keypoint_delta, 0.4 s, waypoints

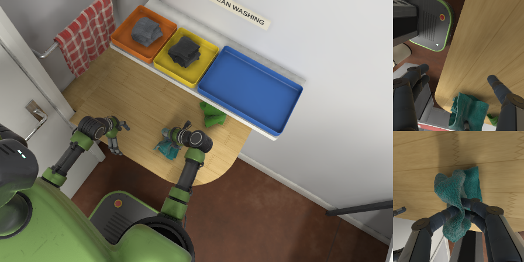R 20 1191 409, -22 96 15, 85 26 -45, 0, tips 0 -7 141, 12 10 145, -12 9 144. L -198 1217 414, 29 94 -17, 24 10 97, 110, tips 0 64 145, 12 -62 147, -12 -62 146. Base. Camera 1284, 11 93 36, 99 -11 0

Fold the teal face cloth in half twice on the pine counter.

R503515498505502498505501498t500520489i500482491m500482491 L500500500501501504499500496t500500500i500500500m500500500 B500500500
